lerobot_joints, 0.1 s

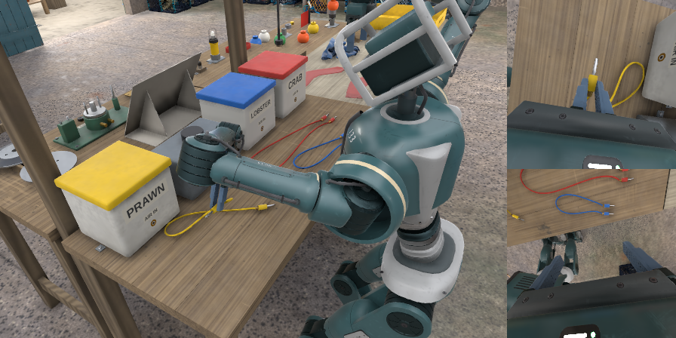R joints 19 139 4 100 142 -104 9, 280 -396 424, 0 0 -100, 0 -100 0, 110. L joints 111 25 -119 100 -84 91 -23, 454 182 114, 2 42 -91, 100 -4 0, 14. Torso joints 362. Base. Camera -108 785 816, 47 -66 -58, -84 -53 -7
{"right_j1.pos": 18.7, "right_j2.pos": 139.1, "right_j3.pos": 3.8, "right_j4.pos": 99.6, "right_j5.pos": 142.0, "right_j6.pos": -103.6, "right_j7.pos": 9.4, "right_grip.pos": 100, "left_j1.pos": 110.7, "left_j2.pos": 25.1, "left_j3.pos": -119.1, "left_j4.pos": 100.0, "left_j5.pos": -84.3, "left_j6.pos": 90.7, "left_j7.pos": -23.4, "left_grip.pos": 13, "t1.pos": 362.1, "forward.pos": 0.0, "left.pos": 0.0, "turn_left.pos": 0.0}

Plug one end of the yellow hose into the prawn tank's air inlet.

{"right_j1.pos": 18.6, "right_j2.pos": 139.1, "right_j3.pos": 3.8, "right_j4.pos": 99.6, "right_j5.pos": 142.0, "right_j6.pos": -103.6, "right_j7.pos": 9.4, "right_grip.pos": 100, "left_j1.pos": 112.5, "left_j2.pos": 30.2, "left_j3.pos": -122.2, "left_j4.pos": 105.7, "left_j5.pos": -93.1, "left_j6.pos": 84.3, "left_j7.pos": -40.8, "left_grip.pos": 0, "t1.pos": 361.8, "forward.pos": -0.1, "left.pos": 0.1, "turn_left.pos": 0.0}
